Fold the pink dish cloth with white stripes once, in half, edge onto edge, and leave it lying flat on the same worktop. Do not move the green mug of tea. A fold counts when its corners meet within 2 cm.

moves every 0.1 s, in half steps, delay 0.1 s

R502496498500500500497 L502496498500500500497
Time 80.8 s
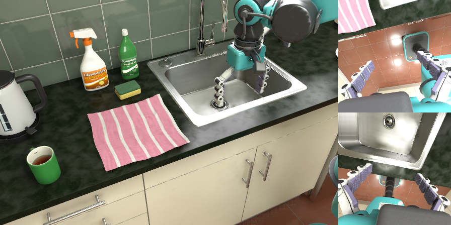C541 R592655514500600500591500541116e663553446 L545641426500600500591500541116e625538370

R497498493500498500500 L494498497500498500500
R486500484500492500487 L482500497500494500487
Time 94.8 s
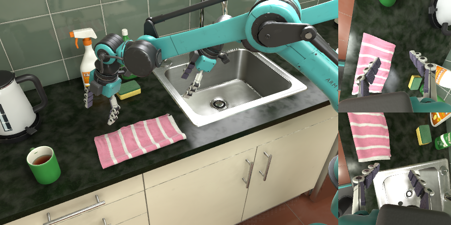C541 R512668482456589514496482598085e632575437 L441668447471595512421469554085e552573402

R504494499
hold
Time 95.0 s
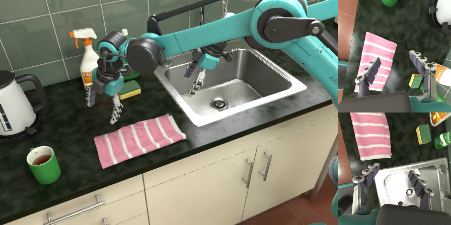C541 R513667481457589514496483598085e633573437 L442667447471595512421469554085e554571401

hold
hold
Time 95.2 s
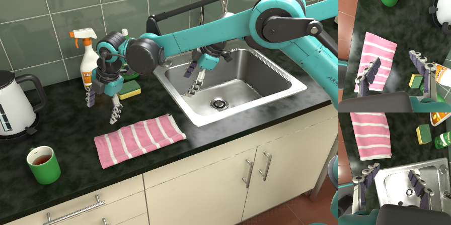C541 R513667481457589514496483598085e633573437 L442667447471595512421470554085e554571401

hold
R495504503499504504500
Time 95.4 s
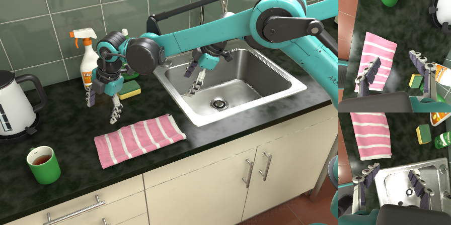C541 R513667481457589514496483598085e633573437 L442667447471595512421470554085e554571401

R489514506499508508493
R474532514498516516500
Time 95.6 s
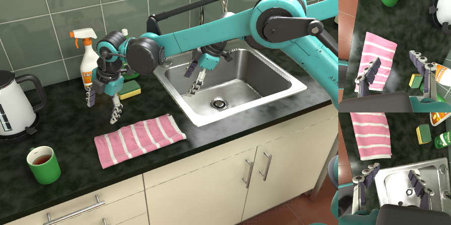C541 R513667482457589514497483598085e633573437 L442667447471595512421470554085e554571401

R460548522495524521489
R449558529494528527500
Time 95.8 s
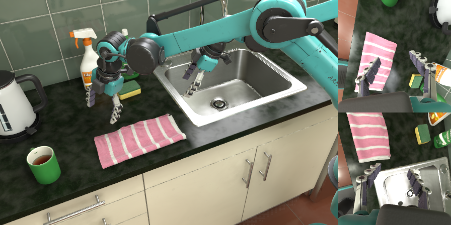C541 R511669482454588515501483599078e632575437 L442667447471595512421470554085e554571401

R445564530492530529500
R445564530491530531500
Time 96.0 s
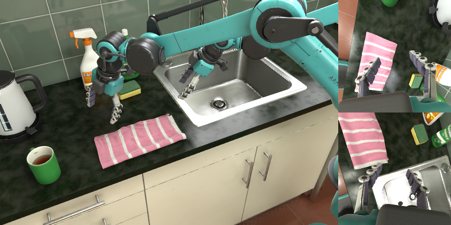C541 R507674485450585517510485598072e630579439 L442667447471595512421470554085e554571401

R447564531492528529500
R452558527492526529500
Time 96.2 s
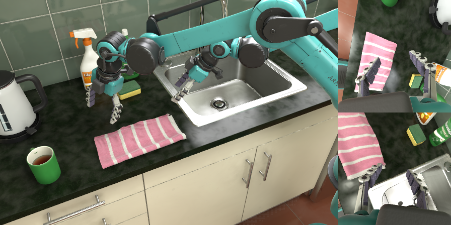C541 R502680488444580520519489598072e627585440 L442667447471595512421470554085e554571401

R458552524492522525497
R469538518493518521500
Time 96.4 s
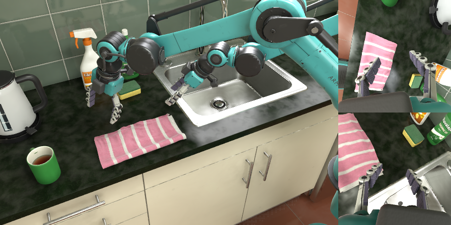C541 R497686490439576523527493596072e624591441 L442667447471595512421470554085e554571401

R480524513496512514500
R491510507
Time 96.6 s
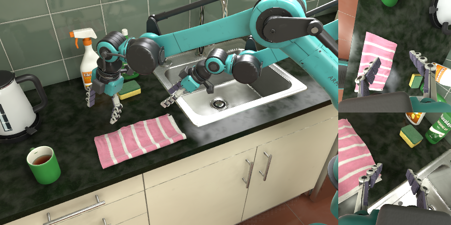C541 R494690492436573525533497594070e622596442 L442667447471595512421470554085e554571401

hold
hold
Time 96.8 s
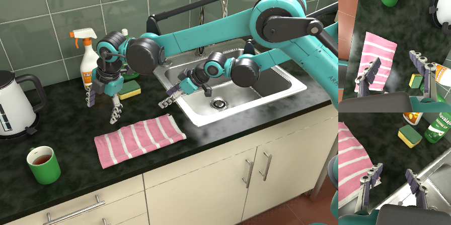C541 R493691493434571526536499593069e621598442 L442667447471595512421470554085e554571401

R502496498
hold
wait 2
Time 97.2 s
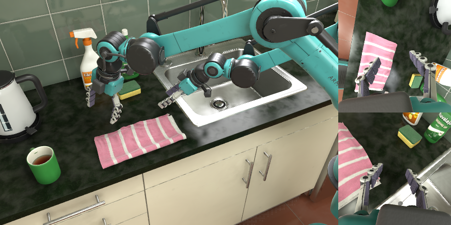C541 R492692493434571526536499593069e621599442 L442667447471595512421470554085e554571401

hold
R500494488498502502500
R496494473495502503500
R488490446491502505500
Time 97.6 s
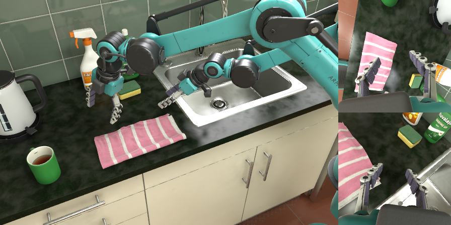C541 R492691493434571526536499593069e621599442 L442667447471595512421470554085e554571401

R483488425487504504500
R480486414485504504500
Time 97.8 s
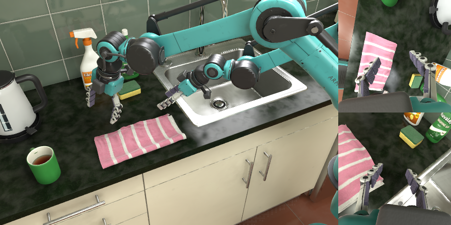C541 R491691490434571525537502593069e621598441 L442667447471595512421470554085e554571401

R482486418485504504500
R487488437489504504500
